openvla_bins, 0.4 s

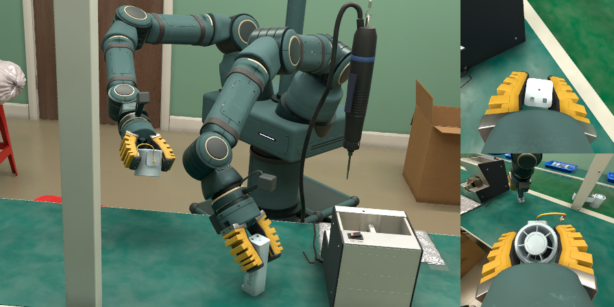R -161 17 1223, 39 66 -65, -83 -7 -56, 51. L 53 175 1019, 47 87 -15, -67 24 -70, 27. Camera 615, 7 -92 -38

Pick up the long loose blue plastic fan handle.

128 128 128 128 128 128 122 127 98 118 133 128 133 15
